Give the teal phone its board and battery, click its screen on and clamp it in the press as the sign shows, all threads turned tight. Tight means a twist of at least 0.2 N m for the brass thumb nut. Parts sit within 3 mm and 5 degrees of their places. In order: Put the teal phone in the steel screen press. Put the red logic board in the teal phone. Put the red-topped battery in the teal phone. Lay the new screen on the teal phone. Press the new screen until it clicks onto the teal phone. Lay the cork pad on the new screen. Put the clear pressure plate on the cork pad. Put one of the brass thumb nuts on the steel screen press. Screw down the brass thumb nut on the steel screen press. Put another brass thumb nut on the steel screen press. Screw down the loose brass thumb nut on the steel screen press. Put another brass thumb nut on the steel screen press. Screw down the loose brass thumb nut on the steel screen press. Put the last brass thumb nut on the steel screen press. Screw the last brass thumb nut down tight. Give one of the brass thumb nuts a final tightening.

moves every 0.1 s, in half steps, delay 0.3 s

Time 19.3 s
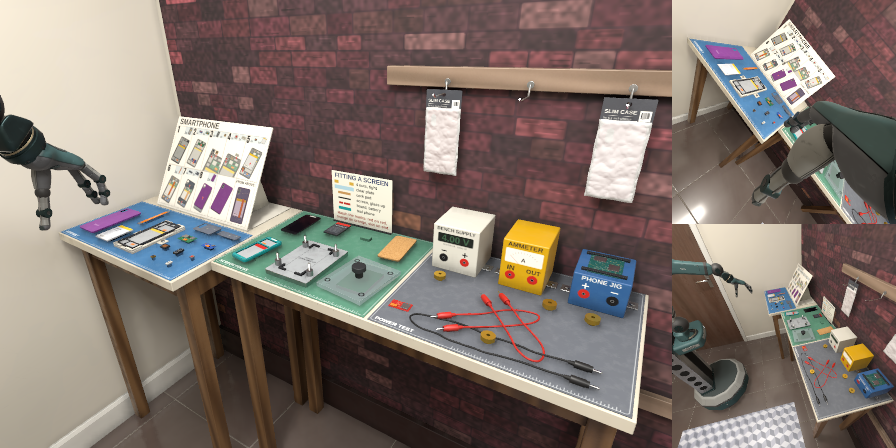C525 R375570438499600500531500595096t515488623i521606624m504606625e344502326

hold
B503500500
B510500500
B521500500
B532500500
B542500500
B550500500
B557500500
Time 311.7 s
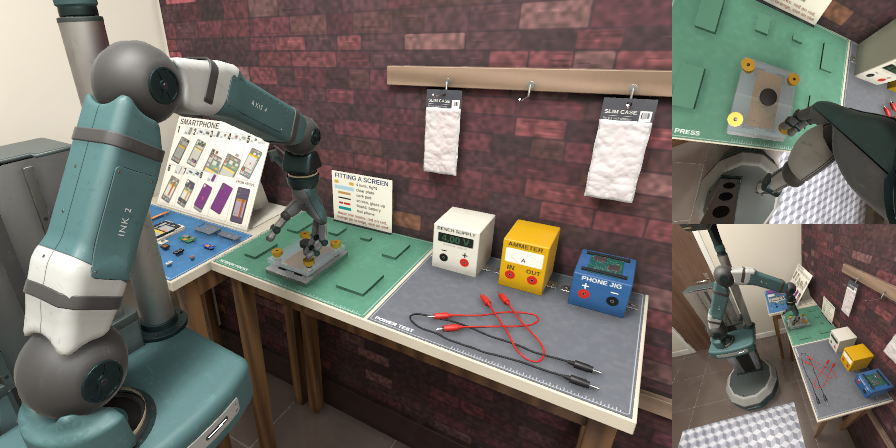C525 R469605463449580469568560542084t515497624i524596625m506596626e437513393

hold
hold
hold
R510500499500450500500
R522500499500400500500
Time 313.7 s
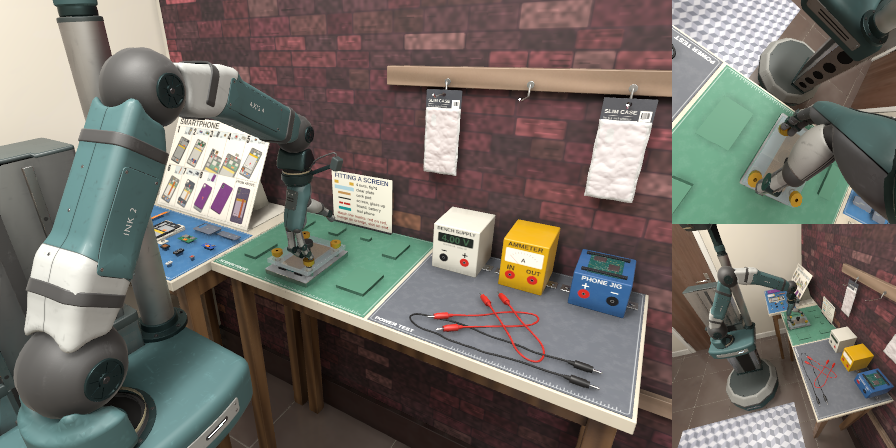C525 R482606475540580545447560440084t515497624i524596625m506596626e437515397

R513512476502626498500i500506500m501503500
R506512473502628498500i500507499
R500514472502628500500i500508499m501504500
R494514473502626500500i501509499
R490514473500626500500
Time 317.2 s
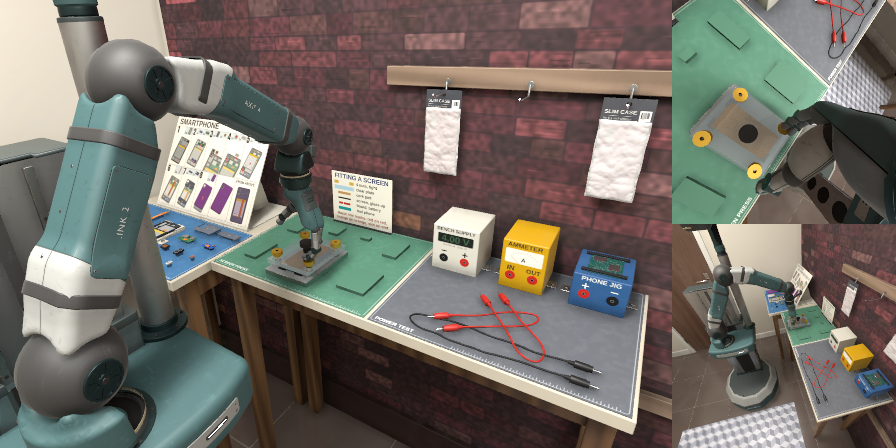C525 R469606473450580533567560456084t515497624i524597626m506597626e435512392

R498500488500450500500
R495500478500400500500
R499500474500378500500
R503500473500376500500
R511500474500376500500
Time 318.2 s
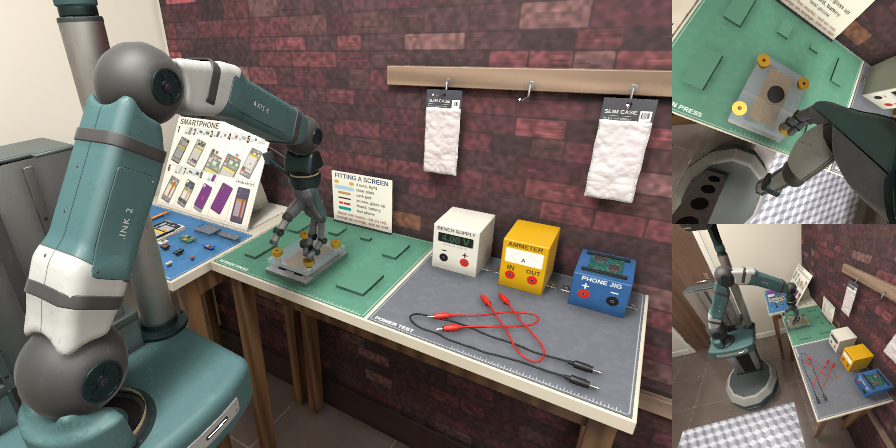C525 R470606462457580458557560556084t515497624i524596626m506597626e438513393

R527500504500376500500
R525500509500376500500
R522500513500376500500
R519500520500376500500
R513500524500376500500
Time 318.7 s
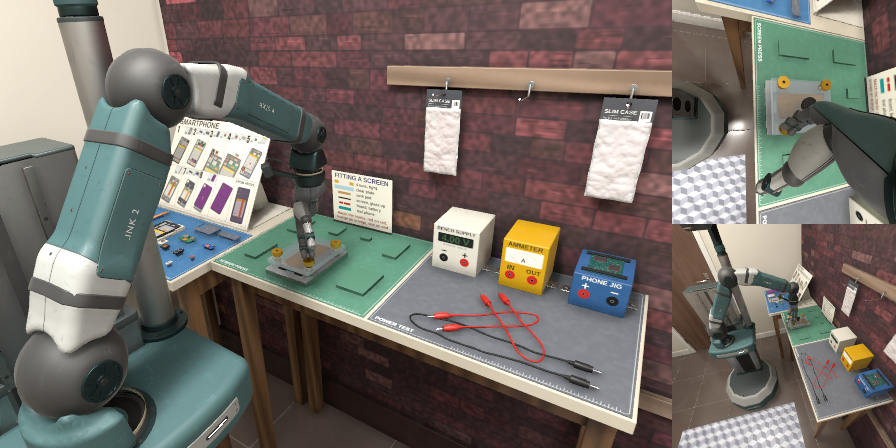C525 R479606460519580443475560576084t515497624i524596626m506597626e439515396

R510500527500376500500
R501500526500376500500
R496500527500376500500
R489500526500376500500
R487502522500384500500
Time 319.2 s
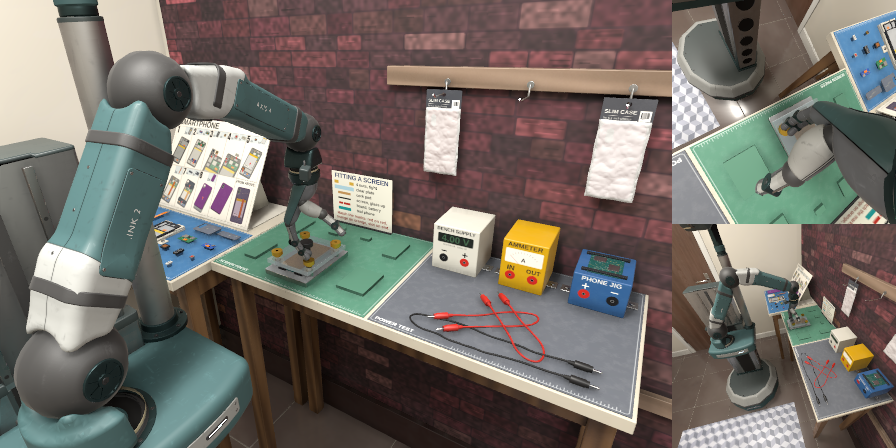C525 R485606467560580492421560511084t515497624i524596626m506597626e438516398

R490514513500426500500
R497524504500480500500
R507520491500544500500
R514516484500594500500i500502499
R515514480502620500500i501505499m500502500
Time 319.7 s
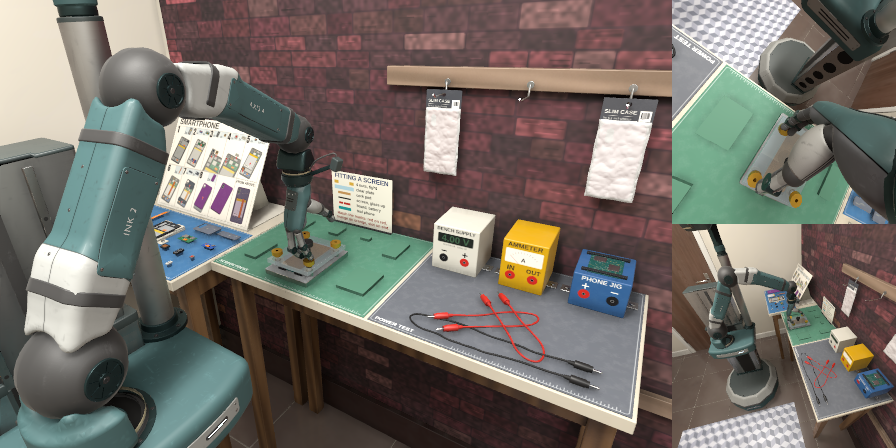C525 R482607475540580545447560440084t515497624i524596626m506597626e437515397

R513514476502626498500i501506499
R506514473502628498500i501507499m501503500
R502514471502628500500i502508499
R496514472502626500500
R490514473500626500500i502509498m501503500
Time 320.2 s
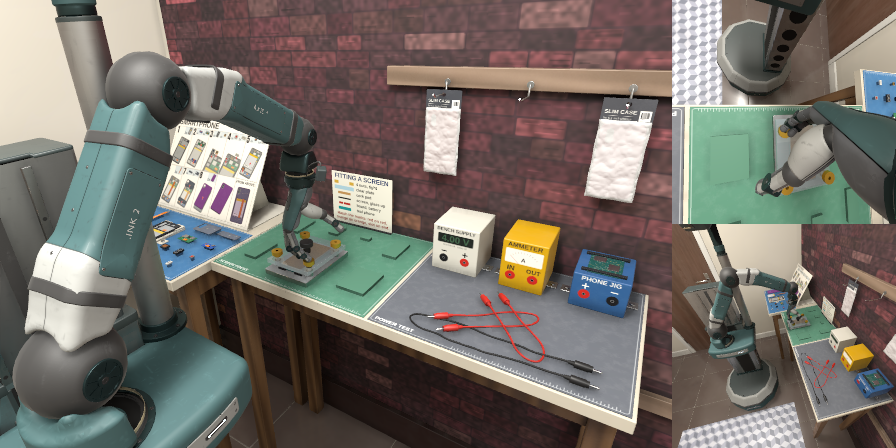C525 R484608469560580505420560492081t515497624i523592626m506594625e438516399

R485514476500626500500i502510498
R479514481498626500500m501503501
R476514487498626502500i502510498
R473514492498626502500
R471514498498626502500i502510498
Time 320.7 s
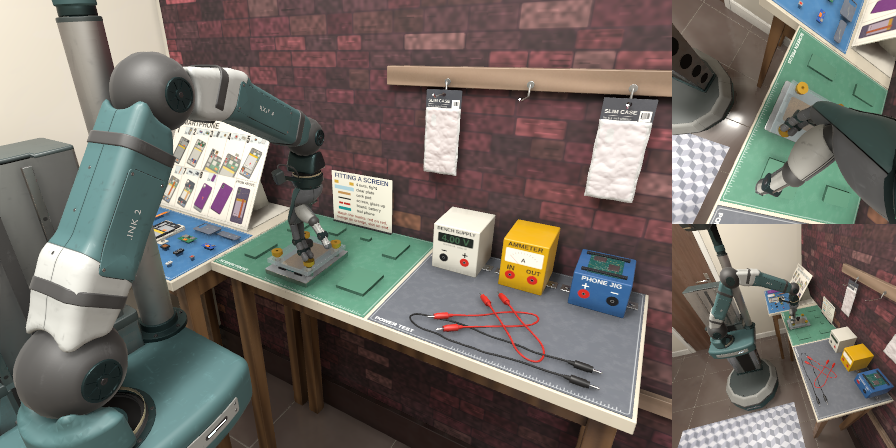C525 R480608461526580446467560573082t515497624i523593625m506596625e439516397

R473514506496626503500i502511498
R475514511497628504500
R478514517497628504500
R485514520497626504500i502511498
R489516524495626505500i502511498
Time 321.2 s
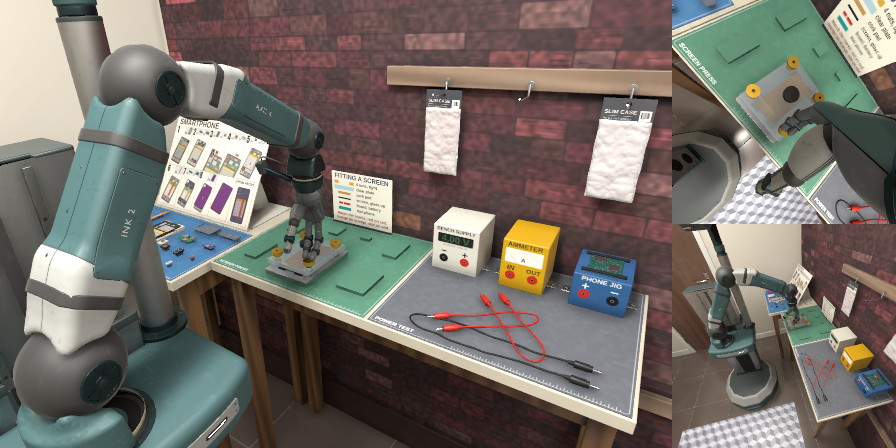C525 R471608461463581455551558564083t515497624i524594625m507596625e438513393

R496516527497626504500
R499516526497626504500
R505516526496626503500i502512498m500502501
R511516525496626503500
R517518520498626502500m499502501
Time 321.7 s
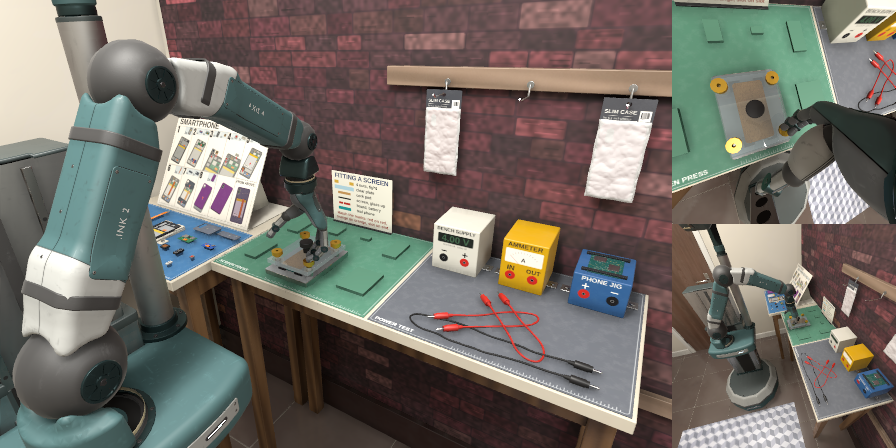C525 R468607469441580509580560492083t515497624i524595625m507596625e436512392

R522518515498626502500i502512497
R525518509498626502500
R525518505498618500500
R514518502500578500500i502514496m499502500
R506516503
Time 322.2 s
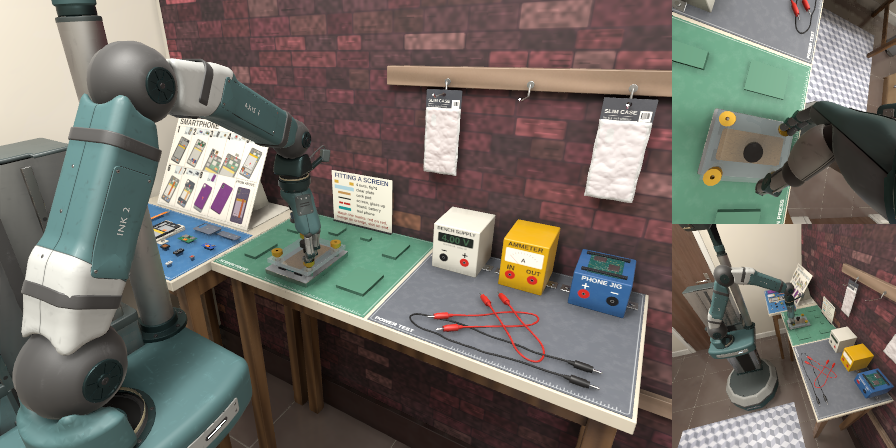C525 R473607476480580557527561425083t515497624i524594626m507596626e436513394

Ri501515496
R500516502i501515496
R500514502m498502500
R500502502i501515496
R498490500502494500500i501515496
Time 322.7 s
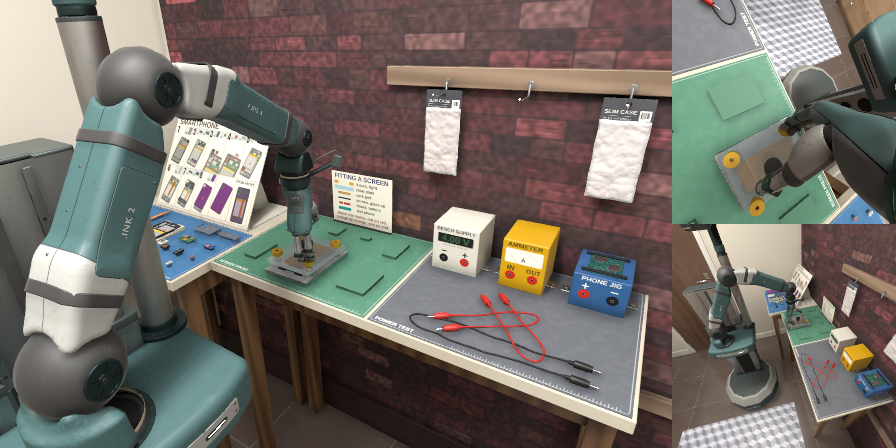C525 R478607476513581558483559421083t515497624i524594626m507596626e436515396

R490490499502454500500m500501500
R479494497502408500500m501499500
R475498495502382500500i499492503
R474500489502376500500i499488504m501498500
R478500485502376500500i499489503
R481500480500376500500
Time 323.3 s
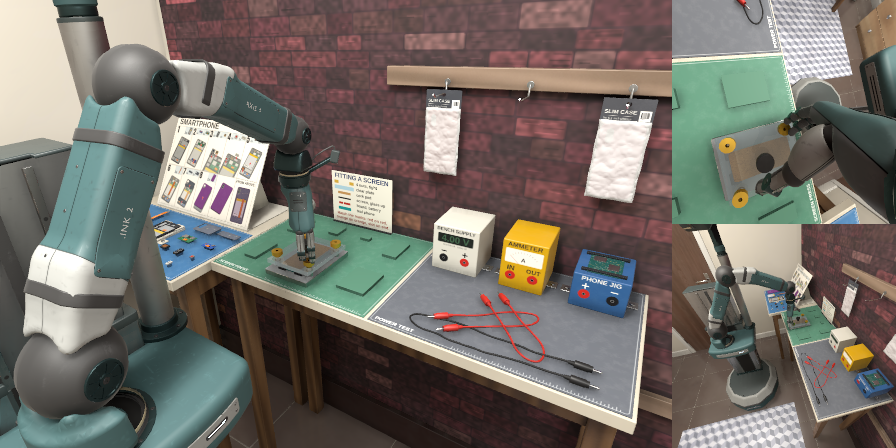C525 R474606476487580558517560422091t515497624i525609622m506597626e435513394

R487500476500376500500
R490500473500376500500i500499500
R496500472500376500500
R503500473500376500500
R511500474500376500500
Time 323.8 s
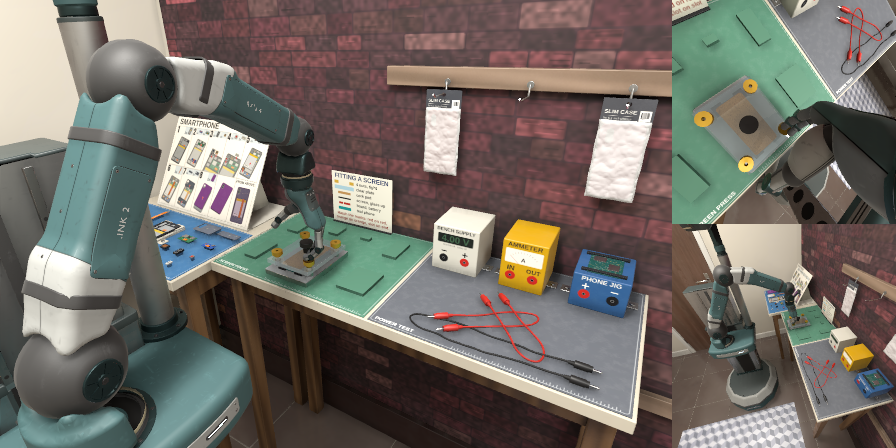C525 R468606471443580520575560473084t515497624i524596625m506596626e436512392

R515500476500376500500
R520500481500376500500
R524500485500376500500
R527500490500376500500
R528500496500376500500
